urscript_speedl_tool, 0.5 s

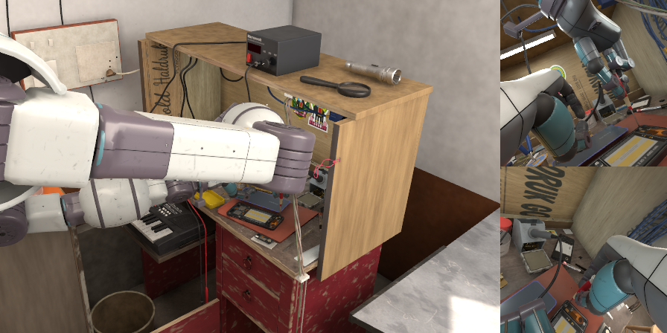R 109 732 1215, 9 100 2, 98 -9 -20, 0, tips 21 44 153, 25 70 155, 9 56 79. L 42 763 1288, 71 65 27, -54 75 -39, 0, tips 24 -45 133, 27 -72 135, 9 -54 93. Base. Camera 1592, 1 47 88, 100 -3 0

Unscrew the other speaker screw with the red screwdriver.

speedl(in_tool([0.000, -0.001, 0.006, 0.00, 0.00, 0.00]), a=5) # right
rq_move(255) # right
set_thumb([0.000, 0.000, 0.000]) # right
set_index([0.000, 0.000, 0.000]) # right
set_middle([0.000, 0.000, 0.000]) # right
speedl(in_tool([0.000, 0.000, 0.000, 0.00, 0.00, 0.00]), a=5) # left
rq_move(255) # left
set_thumb([0.000, 0.000, 0.000]) # left
set_index([0.000, 0.000, 0.000]) # left
set_middle([0.000, 0.000, 0.000]) # left
set_base([0.000, 0.000, 0.000])
